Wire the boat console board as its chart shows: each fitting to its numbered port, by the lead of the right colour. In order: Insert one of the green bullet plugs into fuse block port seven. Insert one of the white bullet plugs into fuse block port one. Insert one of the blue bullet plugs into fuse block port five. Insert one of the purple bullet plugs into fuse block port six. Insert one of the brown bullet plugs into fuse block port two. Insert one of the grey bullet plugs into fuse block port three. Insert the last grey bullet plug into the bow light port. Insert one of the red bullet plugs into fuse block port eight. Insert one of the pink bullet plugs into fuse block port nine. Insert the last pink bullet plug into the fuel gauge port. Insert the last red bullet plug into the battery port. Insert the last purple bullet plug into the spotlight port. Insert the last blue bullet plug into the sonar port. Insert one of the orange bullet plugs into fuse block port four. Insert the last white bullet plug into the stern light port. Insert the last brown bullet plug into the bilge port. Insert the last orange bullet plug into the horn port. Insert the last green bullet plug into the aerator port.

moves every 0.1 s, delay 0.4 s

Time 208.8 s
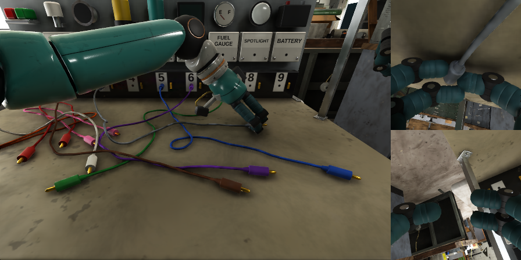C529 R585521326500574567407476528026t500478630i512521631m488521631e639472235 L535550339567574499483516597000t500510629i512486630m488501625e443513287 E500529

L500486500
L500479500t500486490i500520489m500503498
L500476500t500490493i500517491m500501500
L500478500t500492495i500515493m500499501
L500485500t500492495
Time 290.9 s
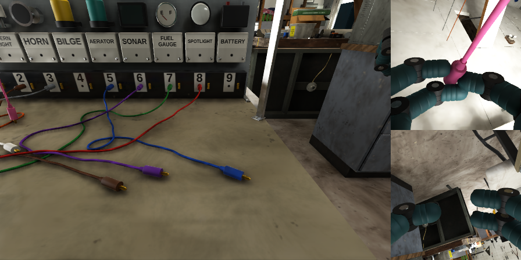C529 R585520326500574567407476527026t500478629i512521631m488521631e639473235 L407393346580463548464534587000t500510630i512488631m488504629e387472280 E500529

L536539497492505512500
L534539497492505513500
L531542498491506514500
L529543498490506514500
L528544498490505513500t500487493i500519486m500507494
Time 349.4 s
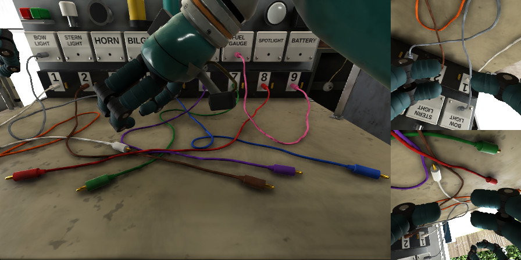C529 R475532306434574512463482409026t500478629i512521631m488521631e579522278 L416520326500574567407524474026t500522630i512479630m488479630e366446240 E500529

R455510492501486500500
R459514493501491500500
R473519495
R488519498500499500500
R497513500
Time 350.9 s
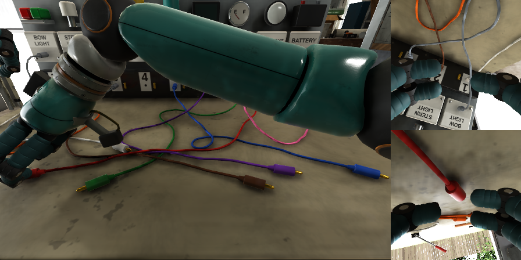C529 R438549299435574485505484401026t500478629i512521631m488521631e545518283 L416520326500574567407524474026t500522630i512479630m488479630e366446240 E500529

Rt500504501i500497501m500496500
Rt500505501i500496501m500495500
Rm500495500
Rt500504500i500496501m500495500
Ri500496501m500495500
Rt500503500i500496501m500495500
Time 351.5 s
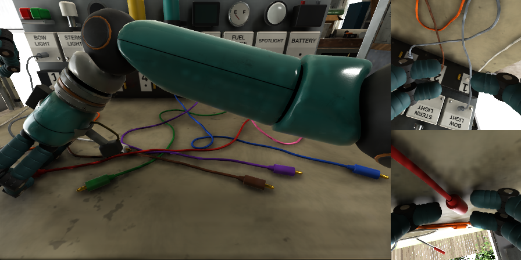C529 R438552298435574484506484402023t500479629i512520630m488519631e544519282 L416520326500574567407524474026t500522630i512479630m488479630e365446240 E500529

Rt500503500i500496501m500495500
R501503502t500503500i500495501m500495500
Rt500504500m500495500
Rt500499499i500495500m500495500
Ri500495500m500495500
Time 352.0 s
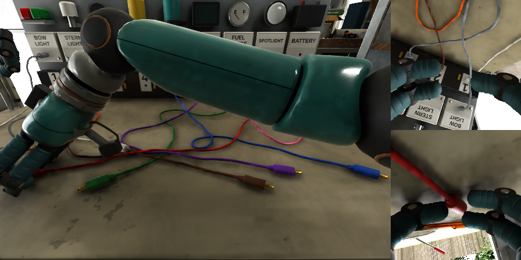C529 R438551298435574484506483402013t500485630i512518630m488512631e544519282 L416520326500574567407524474026t500522630i512479630m488479630e365446240 E500529

Ri500495500m500496500
Ri500495500
Ri500495500
hold
Ri500495500
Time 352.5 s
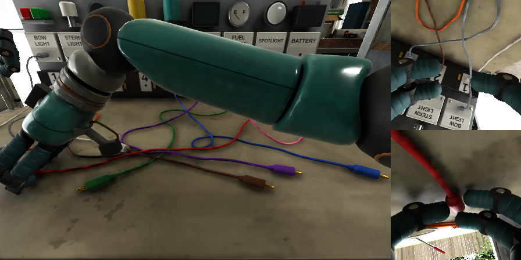C529 R438551298435574484506484402007t500485629i512514630m488506630e544519282 L416520326500574567407524474026t500522630i512479630m488479630e365446240 E500529

hold
Rt500507497i500496498m500495497
Rt500514492i500491495m500490494
Rt500518489i500487492m500487491
Rt500516489i500485492
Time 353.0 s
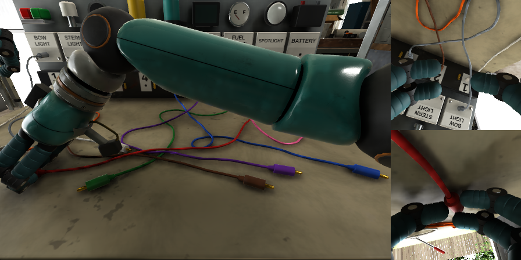C529 R437551298435574484506484402006t500485629i512511630m488504630e544519282 L416520326500574567407524474026t500522630i512479630m488479630e365446240 E500529

Rt500516489i500483491m500492495
R501503500i500482491
Rt500516489m500492495
Rt500515490i500482491
hold
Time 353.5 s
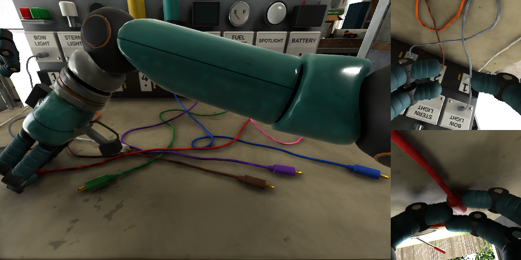C529 R437551299435574484506484401000t500488629i512513630m488497627e544519282 L416520326500574567407524474026t500522630i512479630m488479630e366446240 E500529

R501502500
hold
R501501500
R501499500i500481490m500492494
R501494500
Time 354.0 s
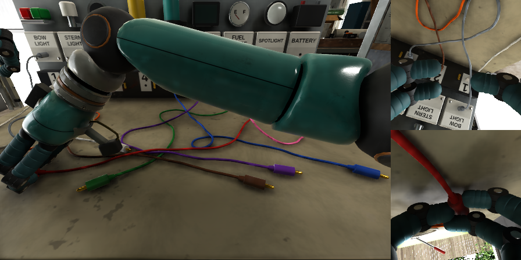C529 R437551299435574484506484401000t500490628i512513630m488496627e544519282 L416520326500574567407524474026t500522630i512479630m488479630e365446240 E500529

R500486500t500514491i500482491m500493495
R500479500t500511494i500485493m500496497
R500476500t500508496i500488495m500498499
R500477500t500507496m500499499
R500486500
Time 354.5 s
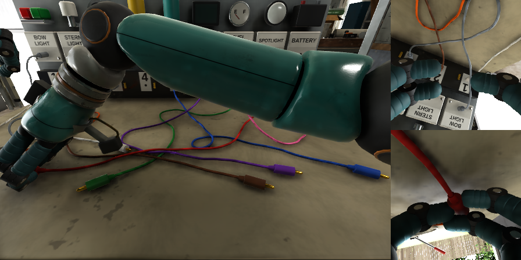C529 R438549298435574484505484401000t500490629i512512631m488495627e545519282 L416520326500574567407524474026t500522630i512479630m488479630e366446240 E500529

Ri500489494
hold
hold
hold
Rt500508495i500488494
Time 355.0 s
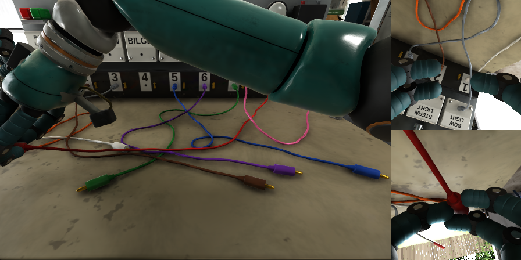C529 R438540298435574484505484401000t500489630i512512631m488496629e544515285 L416520326500574567407524474026t500522630i512479630m488479630e366446240 E500529

R499500500t500510493i500486492m500496496
Rt500512492i500485491m500495495
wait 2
R511497505500501500500
R524493511500502500500
R536490516501506500500
R543489518502510500500e537506500
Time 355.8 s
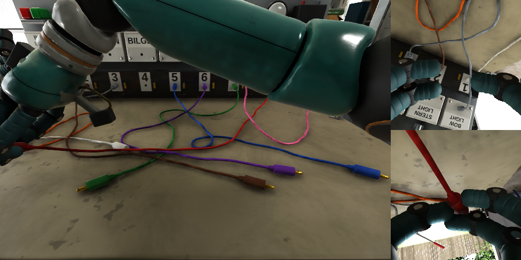C529 R438540299435574484506484401000t500489630i512512631m488496628e544514285 L416520326500574567407524474026t500522630i512479630m488479630e366446240 E500529

R545488519503514499500
R545487519503517499500i500484490m500494495
R544487519503518499500
R544488519502518498500t500511493m500495496
R544488519502518498500
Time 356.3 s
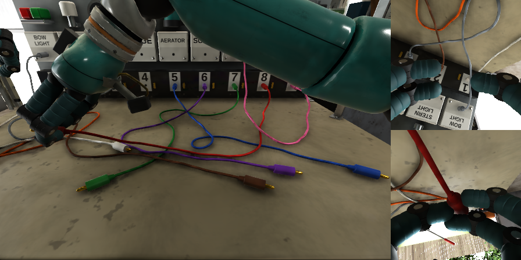C529 R452536305434574492497486401000t500489630i512512632m488496628e557516286 L416520326500574567407524474026t500522630i512479630m488479630e365446240 E500529

R544488519503519498500t500512492m500494495
R543487519503519498500t500511493m500495496e526497494
R543487519502518497500e523496494
R543488519502518497500
R544488519502518497500
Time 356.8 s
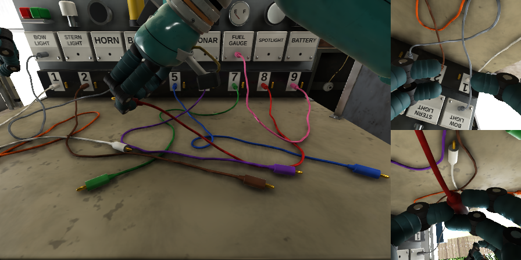C529 R476529316437576517464491407000t500489630i512512631m488496628e577515284 L416520326500574567407524474026t500522630i512479630m488479630e365446240 E500529

R544488519502518497500
R543487520502519497500
R542488519501519497500
R543488519501519496500
R543488520501518496500
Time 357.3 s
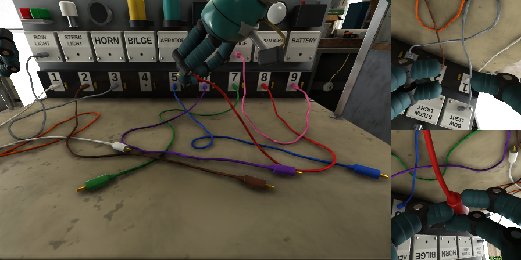C529 R500522327451577541434498425000t500489630i512512631m488496628e590513280 L416520326500574567407524474026t500522630i512479630m488479630e366446240 E500529

R543489520501518496500e511491499
R544490520501519496500
R543492520500519496500
R544492521500518497500
R544494521500518496500
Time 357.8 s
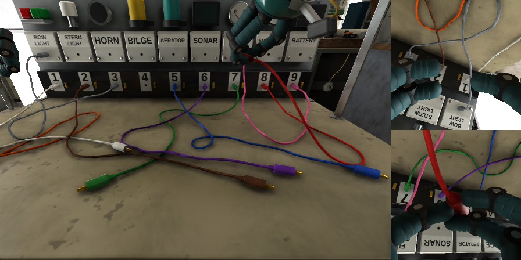C529 R524515338473578557412504452000t500489630i512512631m488496628e599506279 L416520326500574567407524474026t500522630i512479630m488479630e366446240 E500529

R544495521500519496500
R544496521499519496500
R544499521499518496500
R542503522499518497500
R535512528499516497500
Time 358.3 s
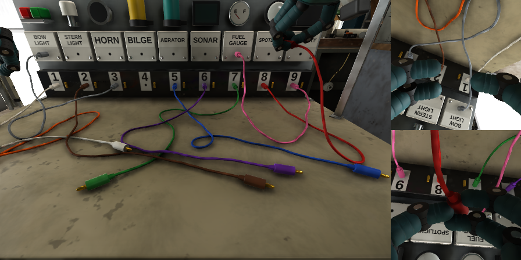C529 R549510349499578562402511485000t500489630i512512631m488496628e605501279 L416520326500574567407524474026t500522630i512479630m488479630e365446240 E500529

R526521534499514497500t500512493i500483489m500494495
R513521538500509498500t500513491i500482488m500493494
R504516538500504499500t500515490i500481487m500491493
R500511532t500516489i500480486
R498507523
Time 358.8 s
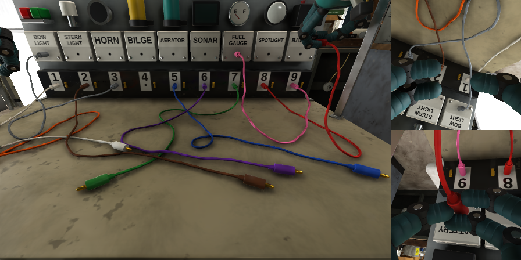C529 R572512362524579557403517518000t500489630i512512631m488496628e605496280 L416520326500574567407524474026t500522630i512479630m488479630e365446240 E500529

R498504512
Rt500515490i500481487
Rt500511493i500483489m500495495
Rt500511494m500495496
hold
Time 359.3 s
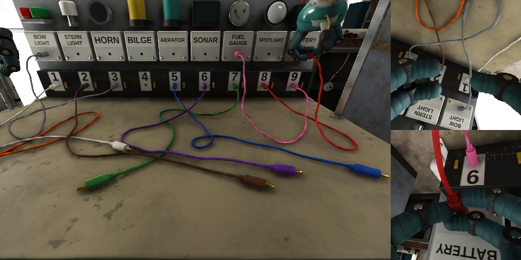C529 R576519379530579553405519526000t500489630i512512631m488496628e595495287 L416520326500574567407524474026t500522630i512479630m488479630e365446240 E500529

R501498501500501500500t500508496i500486491m500497497
R502497502499502500500
R501498502t500510494i500484490m500496496
R500499502t500511493i500483489m500495495
R500499504
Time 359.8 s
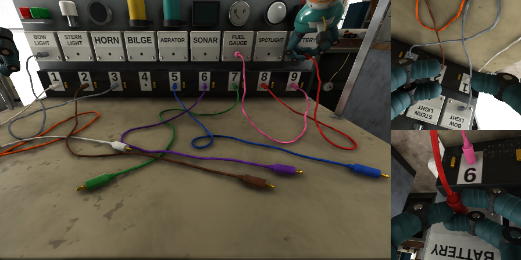C529 R576520380530579554405519526000t500489630i512512631m488496629e594495288 L416520326500574567407524474026t500522630i512479630m488479630e365446240 E500529

R500500505
R499500507t500511494
R499499508
R500499507500500500500t500512493i500483488m500494495
R500499506t500510494i500486491m500495496
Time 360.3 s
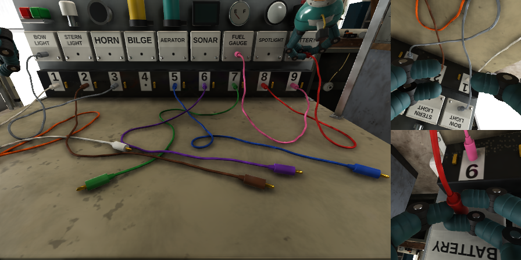C529 R576519382531579553406519527000t500489630i512512631m488496628e593493289 L416520326500574567407524474026t500522630i512479630m488479630e365446240 E500529

R500499503t500503499i500495498m500498499
R500500501t500499500i500501500m500501500
R501500499t500498500i500502500m500503500
R501500499501500500500t500497500i500504500m500504500
R501501497507501503500t500496500i500504500m500505500
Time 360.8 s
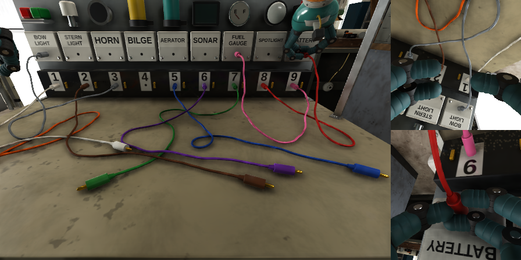C529 R576519385531580552406519527000t500489630i512512631m488496628e591492290 L416520326500574567407524474026t500522630i512479630m488479630e365446240 E500529

R501502494513503505500i500505500m500513501
R501503493516503507500i500501500m500514502
R500502494517503507500t500507499i500494499m500503502
R501502494517503507500i500494499
R500503494516503506500i500494499m500496501
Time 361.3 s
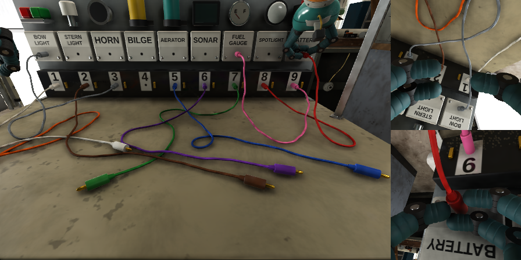C529 R576519384530578555406516529004t500486630i512515631m488499629e593494288 L416520326500574567407524474026t500522630i512479630m488479630e366446240 E500529

R500502497510502504500t500505500i500495500m500497500
Rt500505496i500494497m500496497
Rt500510492i500491494m500491494
Rt500508494i500493495m500493496
R500500502t500506497i500494497m500496499
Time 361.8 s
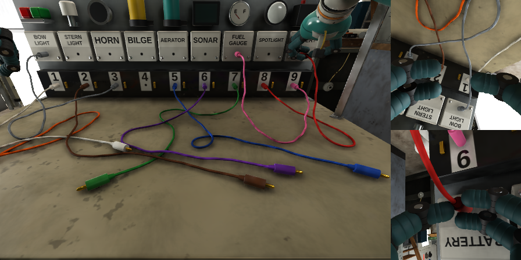C529 R576519381525561575407494535001t500490629i512512631m488506630e602505278 L416520326500574567407524474026t500522630i512479630m488479630e365446240 E500529

R499499504t500506497m500497499
R499499508t500507497i500493497
R499499511t500507496m500496498
R499499512t500508496
R499499512
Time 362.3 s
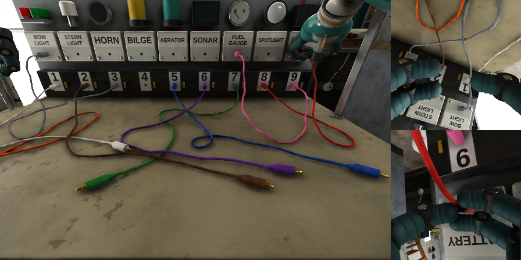C529 R576520381525559577407492536000t500493627i512509630m488501628e603506277 L416520326500574567407524474026t500522630i512479630m488479630e365446240 E500529

R498499510t500508497
Rt500505499i500496499m500499500
R498499510501499500500t500503500i500498500m500501501
Rt500502501i500499500m500502501
hold
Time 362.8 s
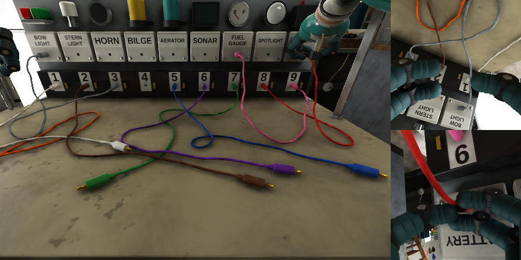C528 R577519383525559576407492536000t500493627i512509629m488500628e601505279 L416520326500574567407524474026t500522630i512479630m488479630e365447240 E500529

hold
R499500505t500501502i500501501m500502501
R500500501t500496503i500506502m500509502
R500500501t500489503i500511502m500516502
R500499500t500487503i500512501m500517501
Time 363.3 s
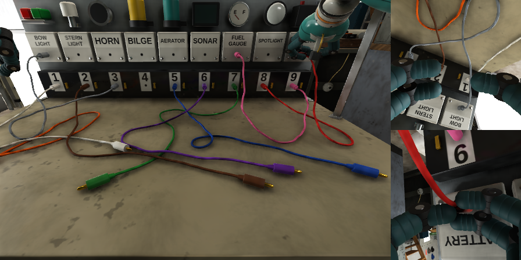C528 R576519383525559577407493536000t500492626i512508628m488502629e601505279 L416520326500574567407524474026t500522630i512479630m488479630e365447240 E500529

R500492494i500512502m500514501
R498484487t500495500i500506501
R488479480m500503500
R476478475
R463483474499502500500
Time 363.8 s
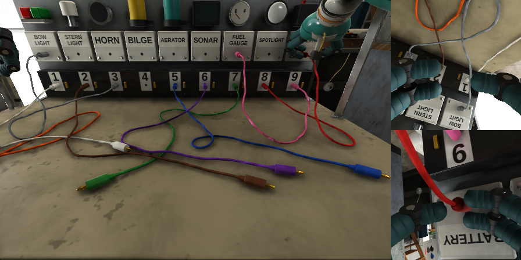C529 R576519382524559577407492535018t500481630i512517630m488516630e602505278 L416520326500574567407524474026t500522630i512479630m488479630e365446240 E500529

R455489474499505500500i500499500
R457495477499511501500
R465498480498516502500
R474500483498517502500
R480500486499514501500e473495513
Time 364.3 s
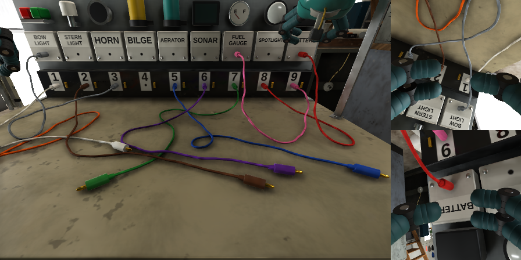C529 R564509370525559577407492537026t500478629i512521631m488521631e601504279 L416520326500574567407524474026t500522630i512479630m488479630e365446240 E500529

R481500487499512501500e493466518
R484501487499512502500e507436522
R489503486499513502500e505432519
R491504485498513502500e495442514
R488505482498515503500e485448511
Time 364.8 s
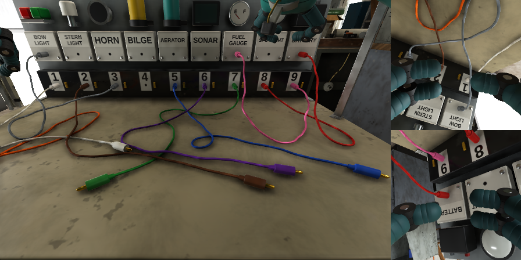C529 R549508360542561567420490559025t500478629i512520631m488521631e584505288 L416520326500574567407524474026t500522630i512479630m488479630e366446240 E500529

R486506478498517503500e476452510
R486508475499519503500e471461508
R487511474499519504500e472471505
R489510475499519504500e474478503
R490511474499519503500e477485502
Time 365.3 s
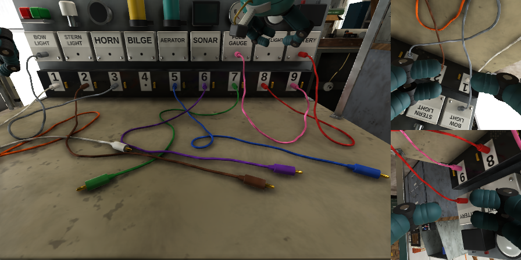C529 R542510351556563553438489578025t500478629i512520631m488521631e582474297 L416520326500574567407524474026t500522630i512479630m488479630e365447240 E500529

R491513474499519503500e479492502
R492513475500520503500e482494501
R493514475500520503500e485493500
R494515475500519503500e485494500
R495515475501519503500e488492499
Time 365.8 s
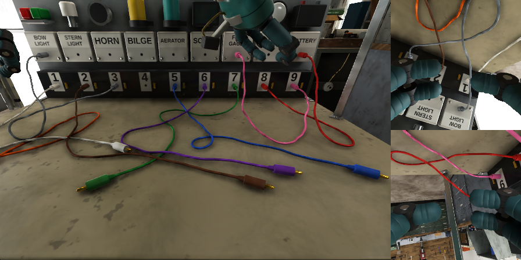C529 R537516336568567531470487594025t500478629i512520631m488521631e568459300 L416520326500574567407524474026t500522630i512479630m488479630e366446240 E500529

R495515475501519503500e489492499
R495515475501519503500e489492499
R496515475501519503500e490493499
R495514476501519502500e491492498
R496516476501519502500e493496499
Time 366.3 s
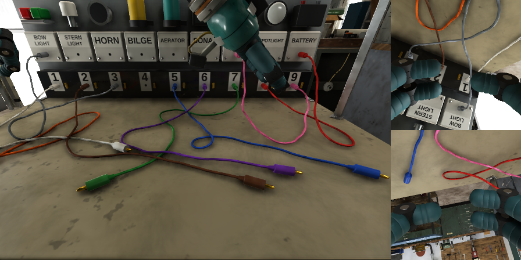C529 R534524322571570506506485599025t500478629i512520631m488521631e559455300 L416520326500574567407524474026t500522630i512479630m488479630e366446240 E500529

R496520475501518502500e498506501
R496525474501515502500e502513502
R497526480501510502500
R498524489
R499516496
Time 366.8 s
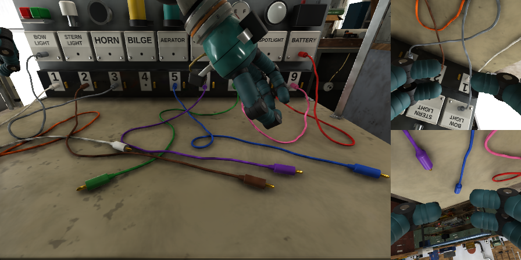C529 R531532308567573484541483590025t500478629i512520631m488521631e554451299 L416520326500574567407524474026t500522630i512479630m488479630e366446240 E500529

R500506499
R500501501500500500500
hold
R500500500
R501500500
